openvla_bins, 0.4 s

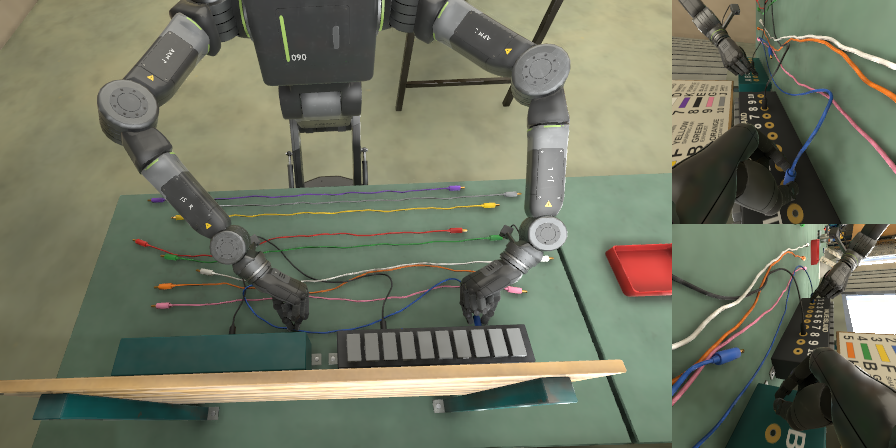R -92 218 741, 7 97 24, 100 -7 -1, 0, tips 14 41 124, 17 53 125, 6 44 68, -10 41 60, -22 41 54. L 303 203 737, 1 97 24, 100 -1 0, 7, tips 15 -31 124, 16 -60 126, 6 -45 62, -10 -43 56, -22 -41 51. Base. Camera 809, -3 -50 -87

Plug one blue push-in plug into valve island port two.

128 128 128 128 128 128 0 128 128 128 128 128 128 128 128 128 128 128 128 128 128 128 128 127 129 128 128 128 26 127 128 128 128 127 127 128 130 133 128 130 133 128 130 131 128 128 128
